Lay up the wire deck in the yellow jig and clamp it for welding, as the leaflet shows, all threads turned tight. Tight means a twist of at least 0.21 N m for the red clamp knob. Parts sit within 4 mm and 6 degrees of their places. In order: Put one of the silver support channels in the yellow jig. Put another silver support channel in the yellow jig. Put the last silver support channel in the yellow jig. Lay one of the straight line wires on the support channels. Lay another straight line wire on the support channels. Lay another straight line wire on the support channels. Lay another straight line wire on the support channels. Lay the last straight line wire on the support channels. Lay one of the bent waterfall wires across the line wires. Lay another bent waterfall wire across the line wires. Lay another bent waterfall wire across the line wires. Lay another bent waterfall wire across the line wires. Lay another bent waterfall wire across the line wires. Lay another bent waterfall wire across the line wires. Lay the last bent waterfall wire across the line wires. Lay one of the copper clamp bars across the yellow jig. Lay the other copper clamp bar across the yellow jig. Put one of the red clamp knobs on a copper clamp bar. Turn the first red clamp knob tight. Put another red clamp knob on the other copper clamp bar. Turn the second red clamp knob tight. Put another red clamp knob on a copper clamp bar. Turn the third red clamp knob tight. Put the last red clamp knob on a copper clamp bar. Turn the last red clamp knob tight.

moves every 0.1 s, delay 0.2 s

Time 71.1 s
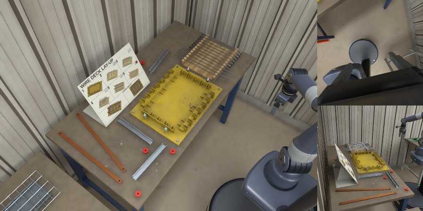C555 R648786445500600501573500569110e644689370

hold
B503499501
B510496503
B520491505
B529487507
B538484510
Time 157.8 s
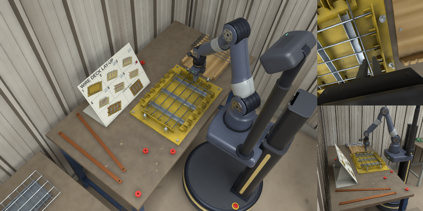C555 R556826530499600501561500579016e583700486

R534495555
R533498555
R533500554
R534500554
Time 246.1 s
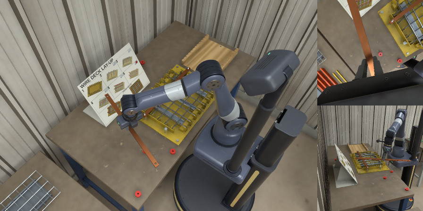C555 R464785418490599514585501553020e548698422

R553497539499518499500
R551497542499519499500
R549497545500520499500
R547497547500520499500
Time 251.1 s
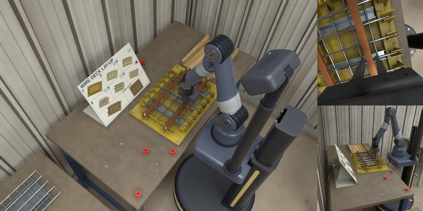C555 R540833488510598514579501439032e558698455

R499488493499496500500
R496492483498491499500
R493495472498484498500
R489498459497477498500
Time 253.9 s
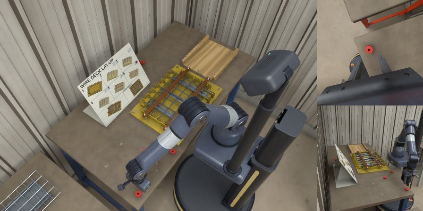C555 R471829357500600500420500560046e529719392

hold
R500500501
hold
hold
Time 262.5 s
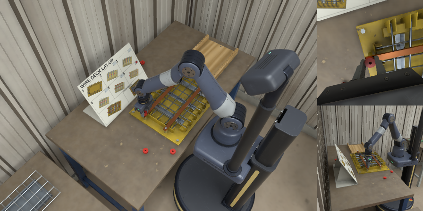C555 R476830466499600500564500577029e531711447

R501501499500557500500
R501501499500556500500
R502501499500557500500
R501501499500556500500
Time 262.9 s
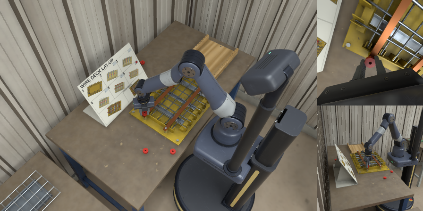C555 R476830466499600500600501504029e531711447

R501501499500556500500
R501501499500556500500
R501501499500555500500
R501501499500548500500
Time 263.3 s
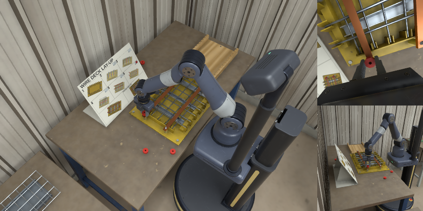C555 R476830466499600500569501427029e531711447

R501501499500537500500
R501501499500526500500
R501501499500516500510
hold
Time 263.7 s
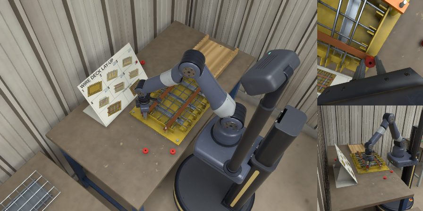C555 R476830466499600500505500400029e531710446

R501501499500502500500
R501499500500501500500
hold
hold
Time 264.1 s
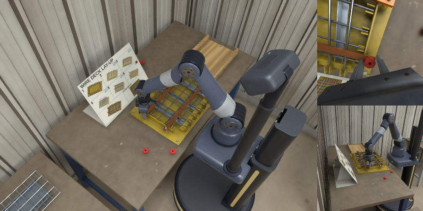C555 R476831466499600500491500400039e531711446

hold
R501499501500481500500
R501498501500461500500
R501498500500450500500
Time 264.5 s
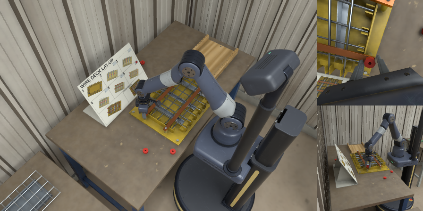C555 R476830466499600500494500400039e531711446

R501498500500445500500
R501499500500443500500
R501500500500443500500
R501500500500442500500
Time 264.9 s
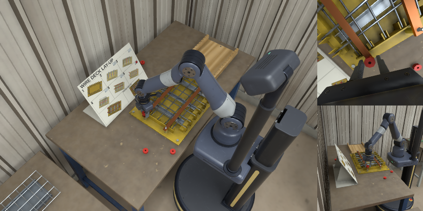C555 R476830466499600500566501425039e531710446

R501499500499442500500
R501499500499443500500
R501500500500443500500
R501500500500443500500
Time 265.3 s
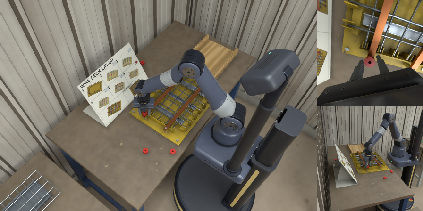C555 R476830466499600500600501502039e531710446

R501499500500442500500
R501499501500442500500
R501499500500442500500
R501499500500442500500
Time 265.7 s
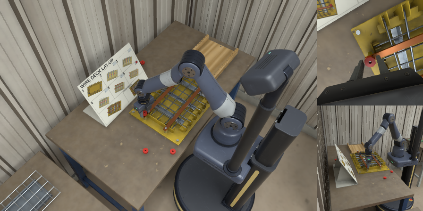C555 R476830466499600500563500578039e531710446

R501499500500443500500
R501500500500442500500
R501500500499442500500
R501499500499443500500
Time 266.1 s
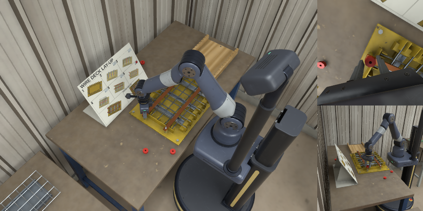C555 R476830466499600500480500598039e531710446

R501499501500443500500
R501499501500444501500
R501499500500444501500
R502499500500442500500
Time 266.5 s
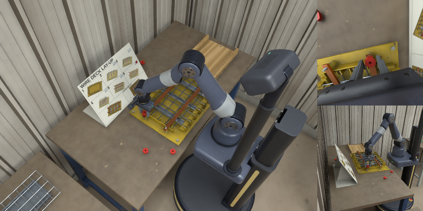C555 R476830466500600500412500548039e531711446

R501500500500442500500
R501500500500447500500
R501499500500454500461
R501499500500472500500
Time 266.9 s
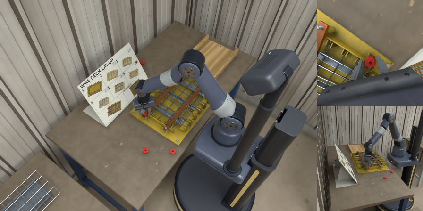C555 R476830466499600500406499465039e531710446

R501499500500490501500
hold
hold
hold
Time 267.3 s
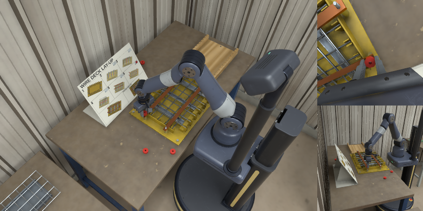C555 R476830466499600500424500435029e531710446

R501499500500520500500
R501500500500539500500
R501500500500549500500
R501500500500555500500
R501500500500557500500
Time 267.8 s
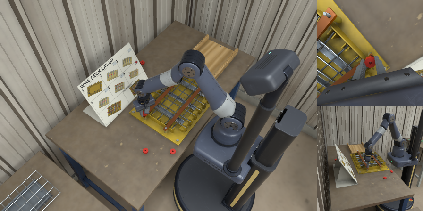C555 R476830466499600500409499459029e531710446

R502499500500558500500
R502499500500557500500
R502500500500557500500
R502500500500558500500
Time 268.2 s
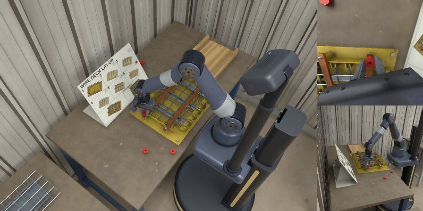C555 R476830466499600500409499542029e531710446

R502500500500558500500
R502500500500558500500
R502500500500558500500
R503500500500558500500
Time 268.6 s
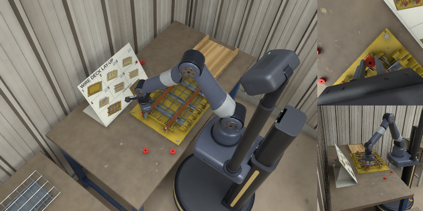C555 R476830466499600500473500596029e531710446

R503500499500557499500
R503500499500557499500
R502500499500557500500
R502500499500558500500
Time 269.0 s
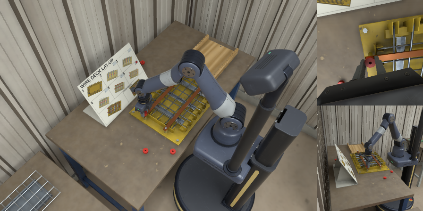C555 R476830466499600500558501581029e531710447

R502500499500558500500
R502500499500557500500
R502500499500557500500
R502500499500557500500
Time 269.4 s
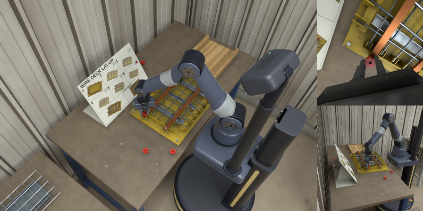C555 R476830466499600500600501508029e531710446

R501500499499557500500
R501499499500557500500
R501500499500556500500
R501500499500548500500
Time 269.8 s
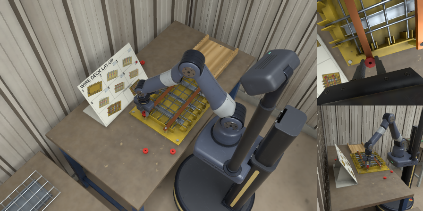C555 R476830466499600500570501429029e531710447

R501500499500539500500
R501499499500527500500
R501499499500516500510
R501499499500507500509
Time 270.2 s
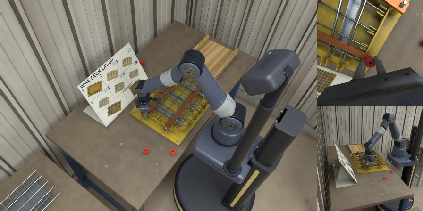C555 R476830466499600500505500400029e531711446

hold
hold
hold
R501500501
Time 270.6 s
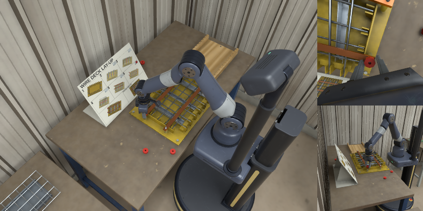C555 R476830466499600500490500400038e531710446

hold
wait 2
R501500500500481500500
R500500501500461500500
R500500501499450500500
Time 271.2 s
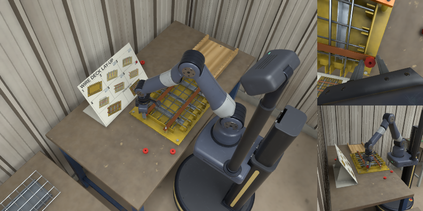C555 R476830466500600500490500400038e531711446

R501500500499445500500
R501499500500443501500
R501499500500443501500
R501499500500442500500
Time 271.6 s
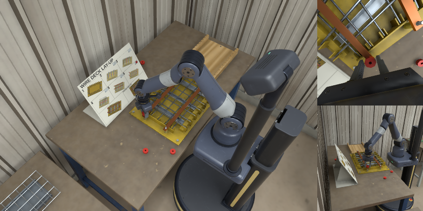C555 R476831466500600500558500418038e530711447

R501500500500442500500
R501499500500442500500
R502499501500442500500
R501499501500442500500
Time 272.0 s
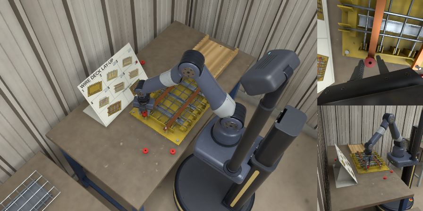C555 R476831466499600500600501491038e531711447

R501500500500442500500
R501500500500441500500
R501499500500442500500
R501499500500443500500
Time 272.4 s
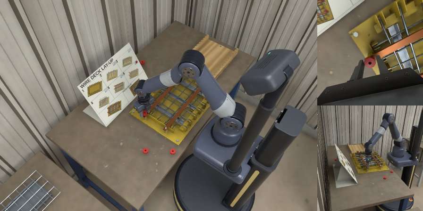C555 R476831466499600500570500572038e531711447

R501499500500443500500
R501499500500443500500
R501499500500442500500
R501499500500442500500
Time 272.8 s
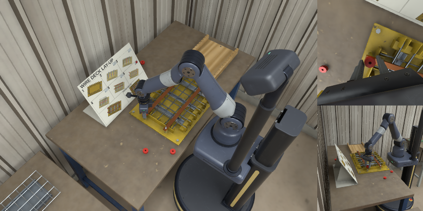C555 R476831466499600500490500599038e531711447

R501500500500442500500
R501500500500441500500
R501499501500442500500
R501499501500442500500
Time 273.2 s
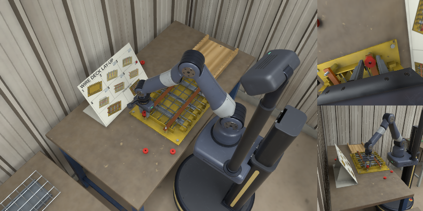C555 R476831466499600500417499555038e531711447

R501499500500443500500
R501499500500447500500
R501499500500454500462
R501499500500471500500
